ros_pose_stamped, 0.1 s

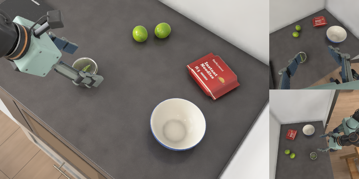R 460 220 241, 56 -24 -79, -29 -95 8, 100. Camera 195 -100 857, 41 27 -87, 61 -79 5
pose: {position: {x: 0.4595, y: 0.2195, z: 0.2411}, orientation: {x: 0.938, y: -0.129, z: 0.310, w: 0.084}}
gripper: {position: 0.1005}

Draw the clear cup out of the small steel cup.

pose: {position: {x: 0.4701, y: 0.2629, z: 0.1941}, orientation: {x: 0.898, y: -0.158, z: 0.398, w: 0.101}}
